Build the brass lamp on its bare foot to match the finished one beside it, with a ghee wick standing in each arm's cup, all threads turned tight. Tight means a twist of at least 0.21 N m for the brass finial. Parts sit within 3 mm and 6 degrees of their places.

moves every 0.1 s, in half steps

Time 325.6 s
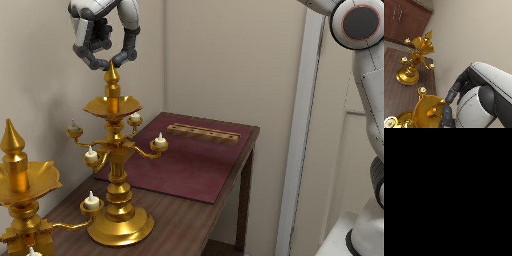C524 R463556446500600500421500438000t524550655i526578657m510561595r486557585l470557577e578530447

hold
Rm500501496r500501496l500501497
hold
hold
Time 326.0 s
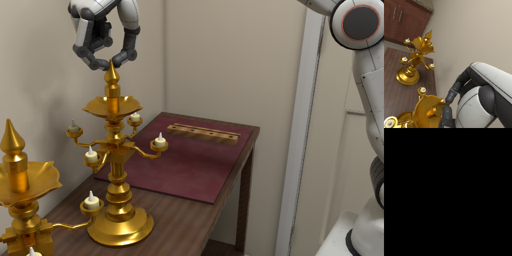C524 R463556446500600500421500438000t524550655i526578657m510563590r486559580l469559573e578530447

Rm500502498r499502498l500501499
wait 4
Rt501503498i501497498m500500502r500499501l500500501
Rt500496500i501504500m500500503r500499503l500499502
Rt498495500m500499504r500499504l501499503
Rt494497500i505504500m500499504l501499503
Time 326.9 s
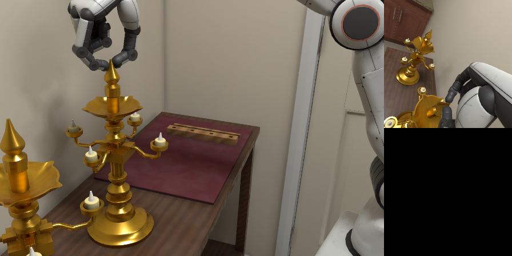C524 R463556446500600500421500438003t524547654i527580657m510564592r486559582l469559575e578530447

Rt490501500i509499500r500500503l501500503
Rt489505500i510495500m500500503
Rt492506500i506494500r500500502
Rt499507500i501494499m500500502l501499501
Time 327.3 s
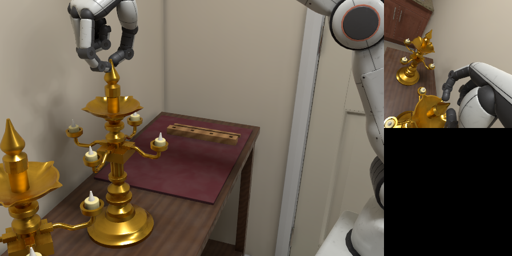C524 R463556446500600500421500438000t512550655i538577657m510563596r486559585l469559577e578530447

Rt505508499i496492498r500499502
Rt507509498i494491497m500500501l500500501
Rt507505499i495493498m500500501l500500501
Rt508505498i496494496
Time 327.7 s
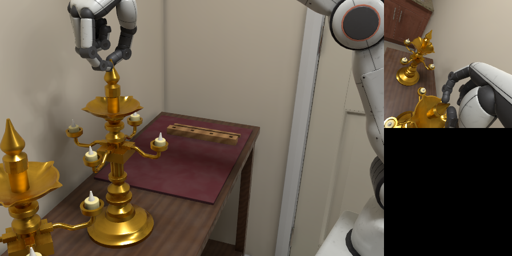C524 R463556446500600500421500438000t513554655i535575658m510563597r486558587l469558579e578530447

Rt509505497i496494496m500500501r500500501
Rt509505496i495494495
Rt510505496l501500501
Rt510506496i495494495m500500501
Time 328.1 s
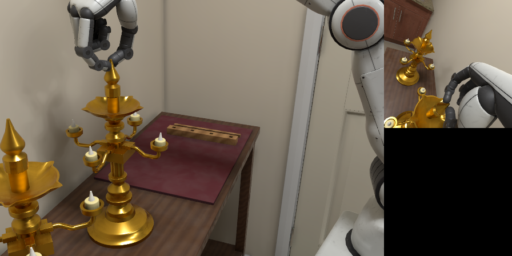C524 R463556446500600501421500438000t517551656i531577658m510563598r486558588l469558579e578530447

Rt510507496
Ri498493496
Rt507508496
Rt503499500i499501500
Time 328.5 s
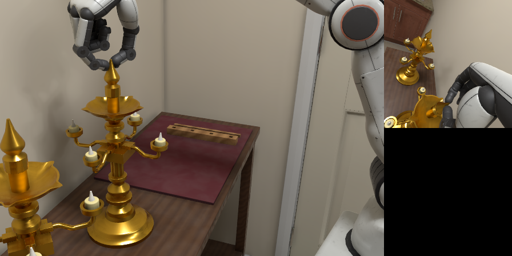C524 R463556446500600501421500438000t523550655i527578657m510563599r486558588l470558580e578530447

Rt503496500i499504500
Rt501495500i499505500
Rt496496500i502504500
R503498501t491500500i508500500
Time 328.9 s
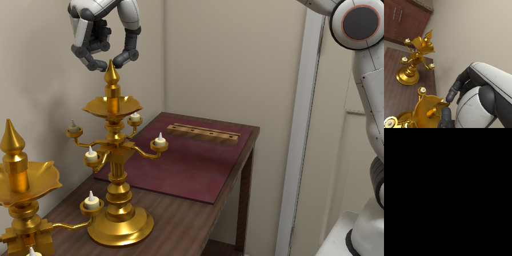C524 R463556446500600500421500438005t524546655i526582657m510563599r486558588l470558580e578530447

Rt488504500i511496500
Rt489506500i509494500
Rt496507499i504494499
Rt502508499i498493498
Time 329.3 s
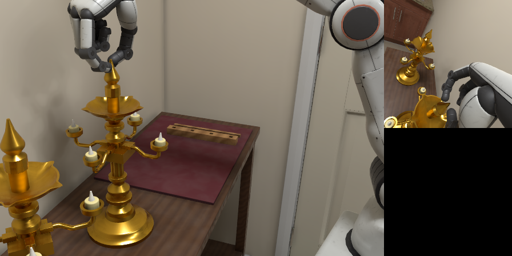C524 R463556446500600500421500438000t511551655i538577657m510563599r486558588l470558580e578530447

Rt507509498i495491497
Rt508506499i495493497
hold
Rt508505498i495494496
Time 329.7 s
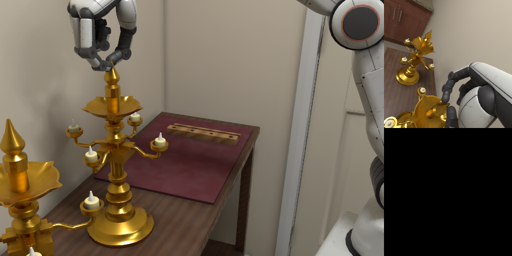C524 R463556446500600501421500438000t514555655i535575658m510563599r486558588l470558580e578530447

Rt508504497
Rt510505496i495494495
Rt510505496i495494495
Rt511506496
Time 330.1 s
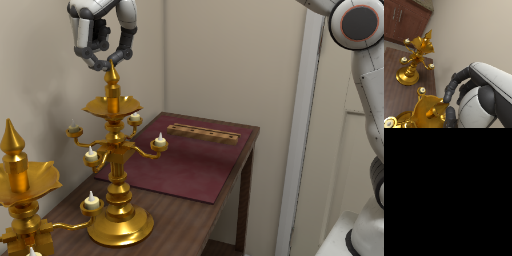C524 R462556446500600501421500438000t516552655i530576657m510563599r486558588l470558580e578530447

Rt511507496i497494496
hold
Rt505499500i499501500
Rt503497500i499503500
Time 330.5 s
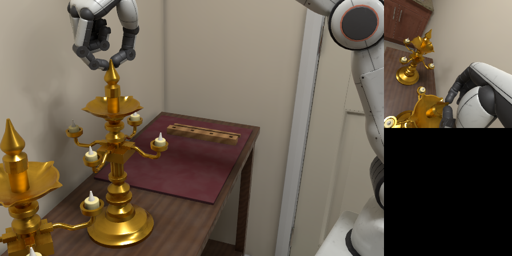C524 R463556446500600501421500438000t523551655i526578657m510563599r486558588l470558580e578530447

Rt502495500i499505500
Rt499496500i501504500
Rt493498500i505501500
Rt489503500i510497500
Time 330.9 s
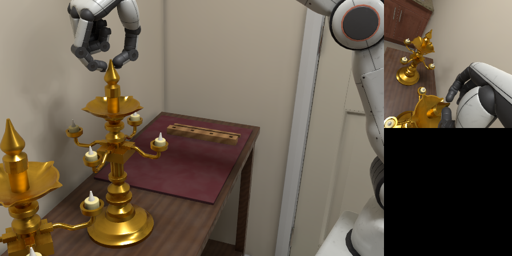C524 R463556446500600500421500438005t523546655i528582657m510563599r486558588l470558580e578530447

Rt488506500i511495500
Rt493507499i507494499
Rt499507499i500493499
Rt505508498i495492497
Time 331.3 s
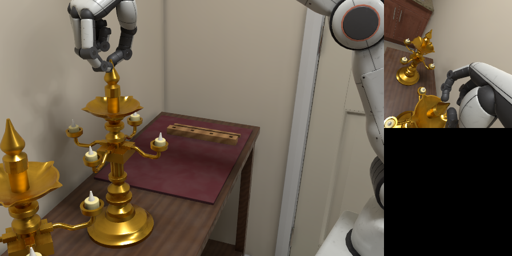C524 R463556446500600500421500438000t512553654i538575657m510563599r486558588l470558580e578530447

Rt507508498i494491497
Rt507505499i495494497
R504500503t508504498
Rt509504498i496494496
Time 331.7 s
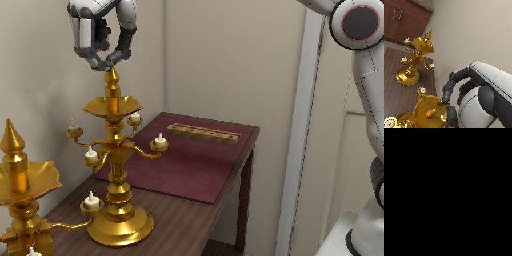C524 R463556446500600500421500438000t513555655i534575658m510563599r486558588l470558580e578530447

Rt509504497i496494496
Rt510504497i495494496
Rt511505497i496494496
Rt511506497i496494496
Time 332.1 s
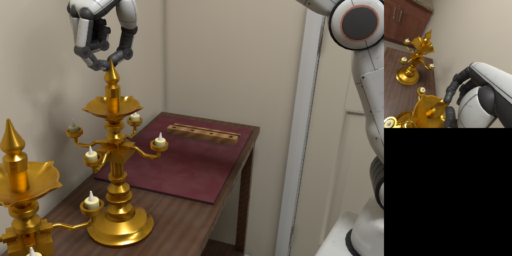C524 R463556446500600501421500438000t517552655i529577658m510563599r486558588l470558580e578530447

Rt510507496
Rt509507496
Rt504497499i500502499
Rt503494499i500505499
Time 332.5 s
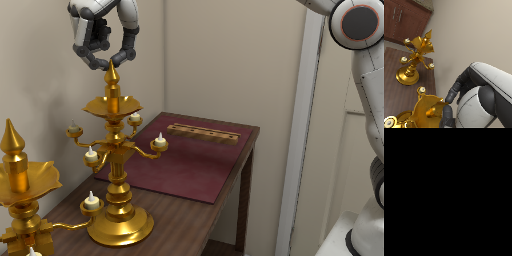C524 R463556446500600501421500438000t524551655i526578657m510563599r486558588l470558580e578530447

Rt501494500
Rt495497500i503503500
Rt490501500i508499500
Rt487505500i511495500
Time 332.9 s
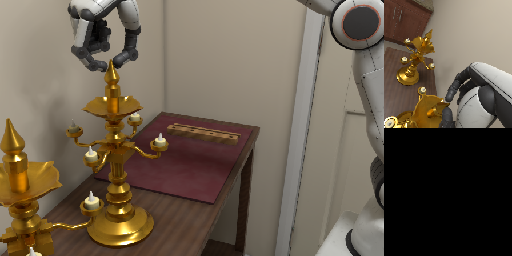C524 R463556446500600501421500438005t520546654i530582657m510563599r486558588l470558580e578530447

Rt490507500i508494500
Rt497507500i503493499
Rt504508499i497492498
Rt507509498i494491497
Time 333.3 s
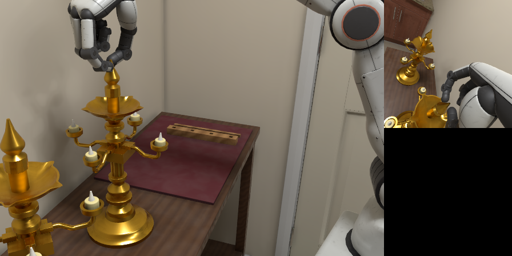C524 R463556446500600500421500438000t513554654i537574656m510563599r486558588l470558580e578530447

Rt507505499
Ri495494497
Rt508505498
Rt509505497
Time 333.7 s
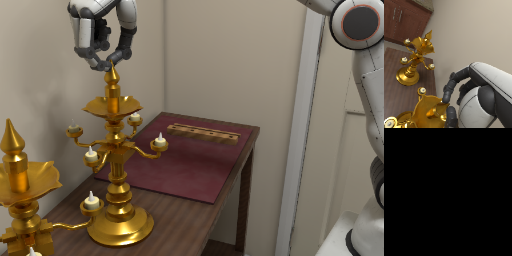C524 R463556446500600500421500438000t514554655i533575658m510563599r486558588l470558580e578530447

Rt510505496i496494495
Rt511505496i496494495
Rt511506496i496494495
Ri497493496
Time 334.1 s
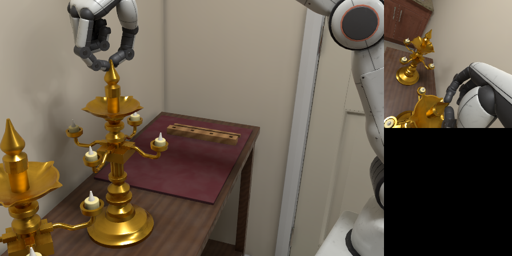C524 R463556446500600501421500438000t520551655i529577658m510563599r486558588l470558580e578530447

Rt508508496
Rt504499500i499501500
Rt503496500i500504500
Rt501495500i499505500
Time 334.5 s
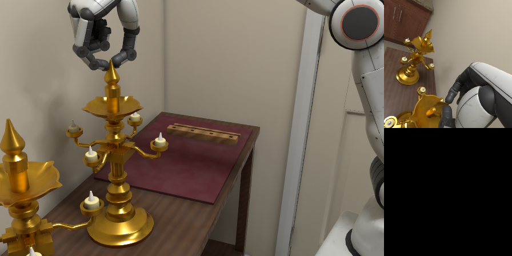C524 R463556446500600500421500438000t525550655i526578657m510563599r486558588l470558580e578530447

Rt497496500i501504500
Rt492499500i506500500
Rt488503500i511497500
Rt489506500i511494500
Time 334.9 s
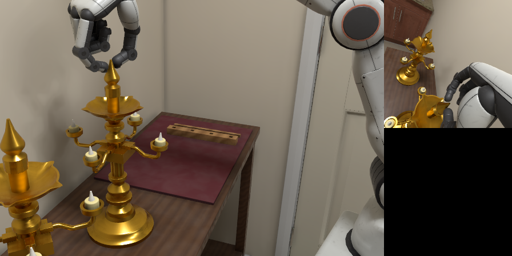C524 R463556446500600501421500438004t517547655i532581657m510563599r486558588l470558580e578530447

Rt494507499i505494499
Rt501508499i499493498
Rt506509498i494491497
Rt507508498i494492497
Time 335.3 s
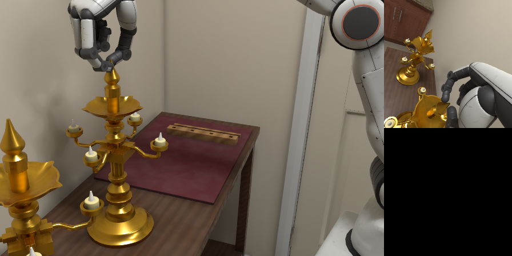C524 R463556446500600500421500438000t513555654i536574657m510563599r486558588l470558580e578530447

Rt507504499i495493497
Rt508504498i496494496
R504502503t509504498
Rt509504497i496494495
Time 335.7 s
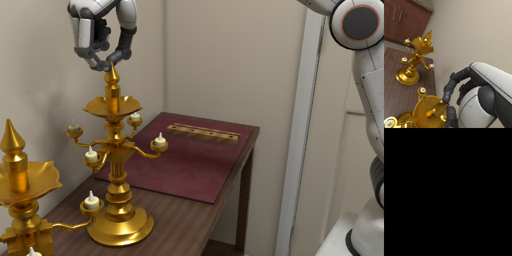C524 R463556446500600501421500438000t514554655i533575658m510563599r486558588l470558580e578530447

Rt510505497
Rt511505497i496494496
Rt511505496i497494496
Rt511506496
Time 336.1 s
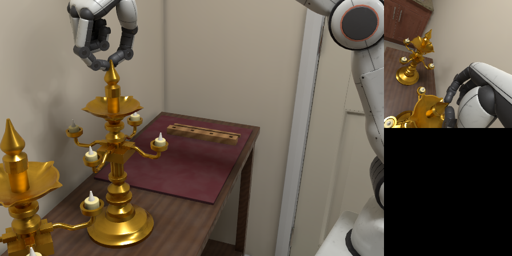C524 R463556446500600501421500438000t519552655i528577657m510563599r486558588l470558580e578530447

hold
Rt504497500i499503500
Rt502494500i499505500
Rt500494500i500505500
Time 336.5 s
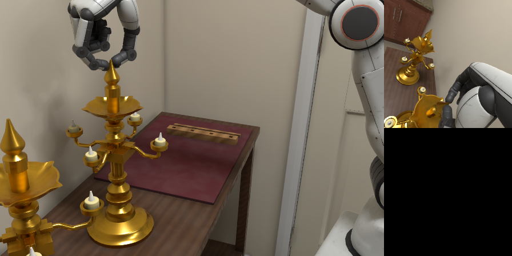C524 R463556446500600500421500438001t525549654i526579657m510563599r486558588l470558580e578530447

Rt495497500i505503500
Rt490502500i509498500
Rt488506500i511495500
Rt491507500i507494500
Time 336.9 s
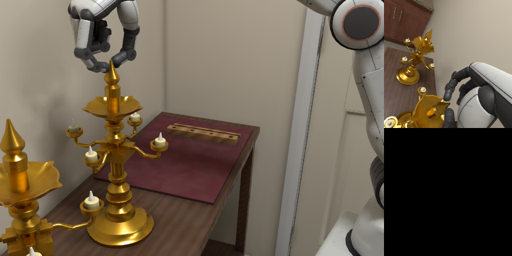C524 R463556446500600501421500438002t515548654i535580657m510563599r486558588l470558580e579530447

Rt498507500i501493499
Rt505508499i496492498
Rt507509498i494491497
Rt507505499i495493497
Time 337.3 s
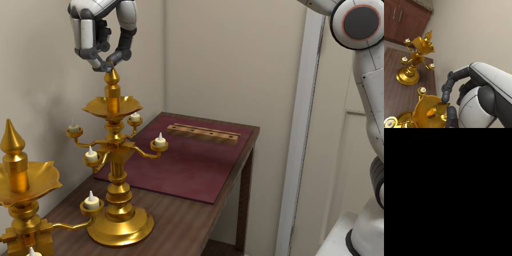C524 R463556446500600500421500438000t513555655i536575657m510563599r486558588l470558580e579530447

Rt508505498
Ri496494496
Rt509504497i496494496
Rt510504496i495494495
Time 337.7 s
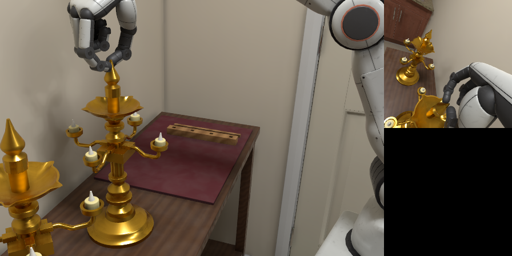C524 R463556446500600500421500438000t514554656i533576658m510563599r486558588l470558580e578530447

Rt511505496
Rt511506496i496494495
Rt510507496i498493496
hold
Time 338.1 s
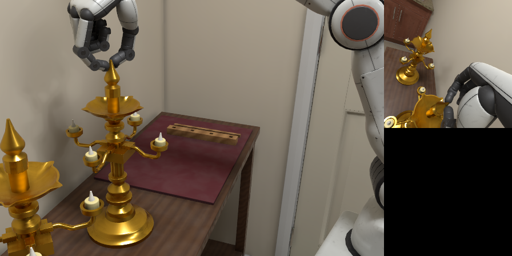C524 R463556446500600501421500438000t521551655i527578657m510563599r486558588l470558580e578530447

Rt504498500i499501500
Rt503495500i499504500
Rt502494500i499505499
Rt497496500i503504500
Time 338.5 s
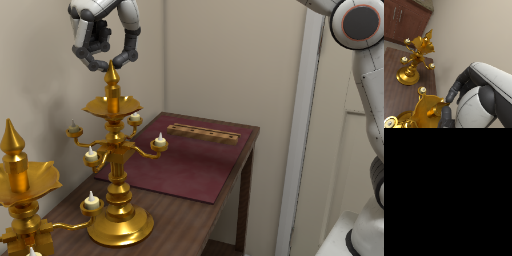C524 R463556446500600500421500438004t525547655i526581657m510563599r486558588l470558580e579530447

R503498501t491500500i508500500
Rt487505500i511496500
Rt489506500i509494500
Rt495507499i503494499
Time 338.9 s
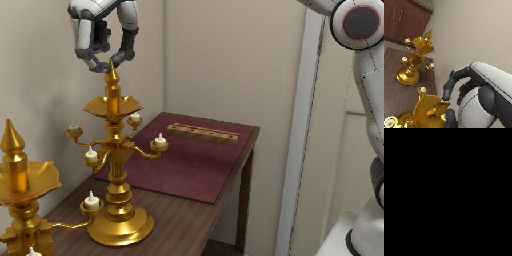C524 R463557446500600500421500438000t513550655i537579657m510563599r486558588l470558580e579530447

Rt503508499i498492498
Rt507509498i495491497
Rt508506499i495493497
hold
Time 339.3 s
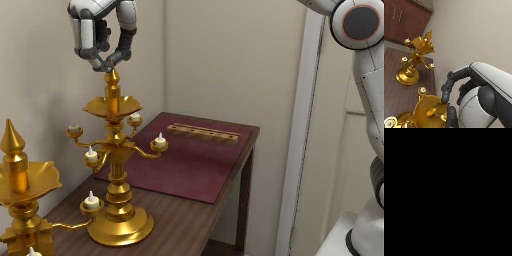C524 R463556446500600500421500438000t513555655i536574657m510563599r486558588l470558580e578530447

Rt508505498i495494496
Rt508505497i495494496
Rt509505497
Rt510505496i496494495
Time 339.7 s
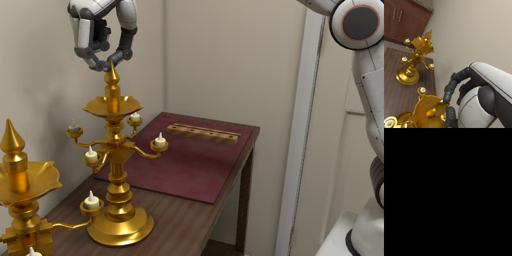C524 R463556446500600501421500438000t515553656i532576658m510563599r486558588l470558580e578530447

Rt510506496i496494495
Rt510507496
Rt509508496
Rt504499500i499500500
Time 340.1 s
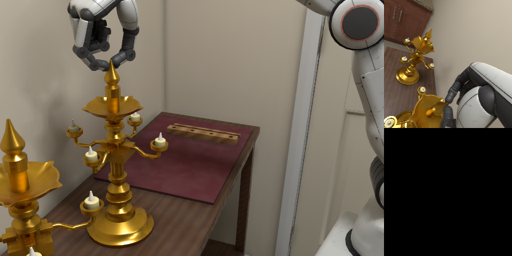C524 R463556446500600501421500438000t522551655i527578657m510563599r486558588l470558580e578530447

Rt503497500i499503500
Rt502495500i499505500
Rt499496500i501505500
Rt493499500i505502500
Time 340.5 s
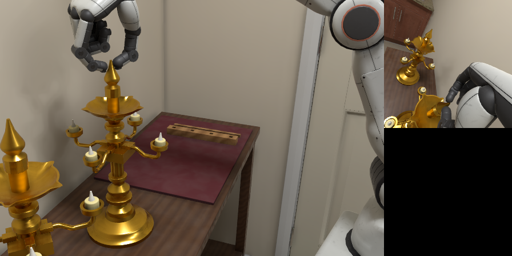C524 R463557446500600500421500438005t525546655i526582657m510563599r486558588l470558580e578530447

Rt489503500i510497500
Rt488506500i511494500
Rt493506500i507494500
Rt499507499i500493499
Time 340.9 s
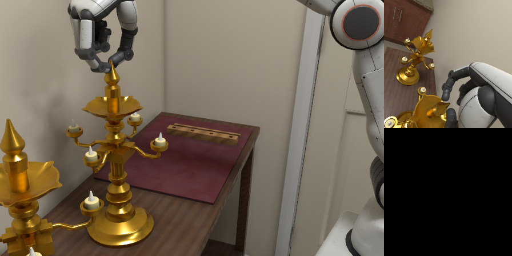C524 R463557446500600500421500438000t512551655i538577657m510563599r486558588l470558580e579530447

Rt505508498i495492497
Rt507509497i494491496
Rt507505499i495493497
Rt508504498i496494496
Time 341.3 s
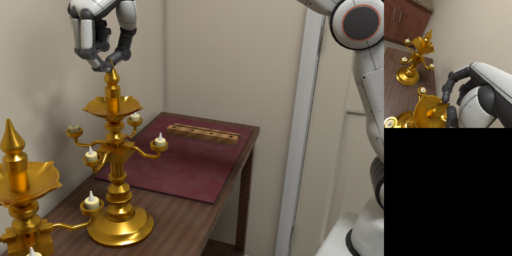C524 R463556446500600500421500438000t513555655i535574658m510563599r486558588l470558580e578530447

Ri495494496
Rt509504497
Rt510504497i495494496
Rt511505497i496494496
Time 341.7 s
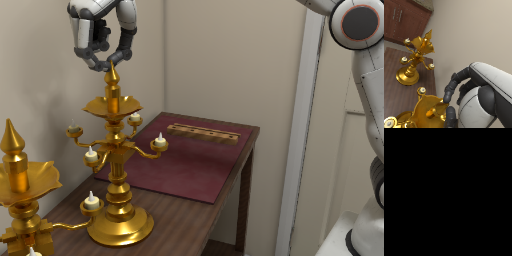C524 R462556446500600501421500438000t515553655i531576658m510563599r486558588l470558580e578530447

Ri496494496
Rt510507496
hold
Rt504498499i500502499
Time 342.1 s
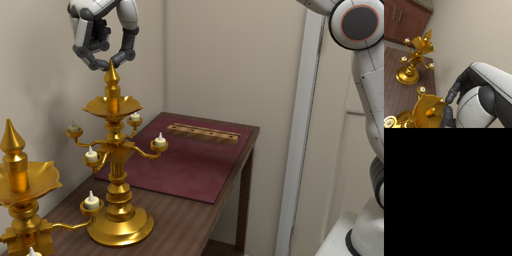C524 R463556446500600501421500438000t523551655i526577658m510563599r486558588l470558580e578530447

Rt503495500i500505500
Rt501494500i500505500
Rt495496500i503503500
Rt490501500i508499500
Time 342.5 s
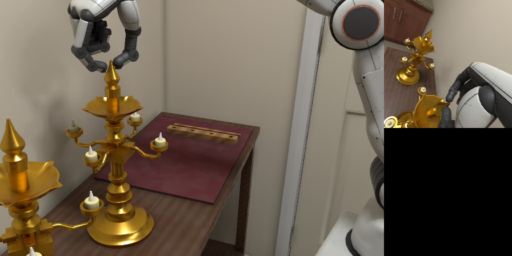C524 R463557446500600500421500438005t524546655i527582657m510563599r486558588l470558580e578530447

Rt487505500i511495500
Rt491507500i509494500
Rt497507500i503494499
Rt504508499i497492498
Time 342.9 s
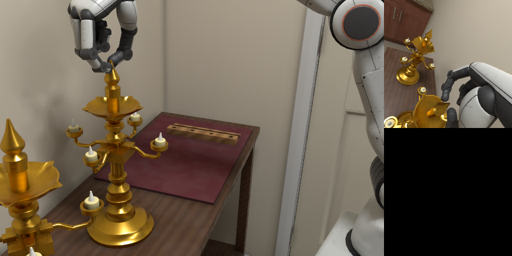C524 R463557446500600501421500438000t512552655i538576657m510563599r486558588l470558580e579530447

Rt507509498i494491497
Rt507505499i495493497
R504500503t507505498i495494496
Rt508505497
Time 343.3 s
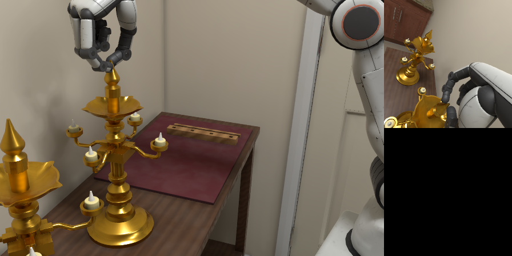C524 R463556446500600500421500438000t513554656i535575658m510563599r486558588l470558580e578530447

Rt509505497i495494496
Rt510505496i495494495
Rt510505496i495494495
Rt510506496i496493495
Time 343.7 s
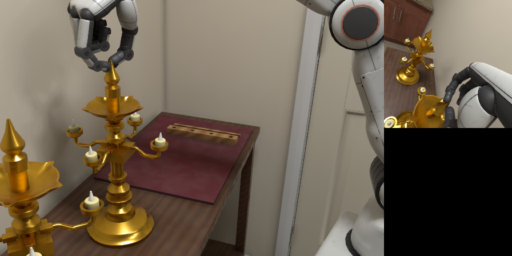C524 R463556446500600501421500438000t518551655i530577658m510563599r486558588l470558580e578530447

Rt509507496i498493496
hold
Rt503499500i499501500
Rt503496500i499504500
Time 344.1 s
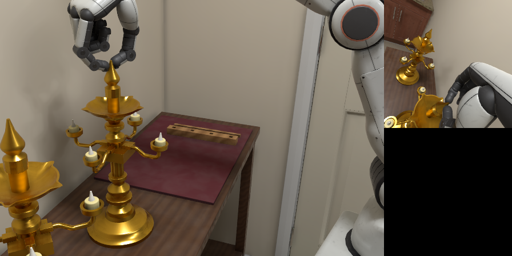C524 R463556446500600501421500438000t523551655i527577657m510563599r486558588l470558580e578530447

Rt502495500i499505500
Rt498496500i502504500
Rt492499500i507501500
Rt488504500i510497500
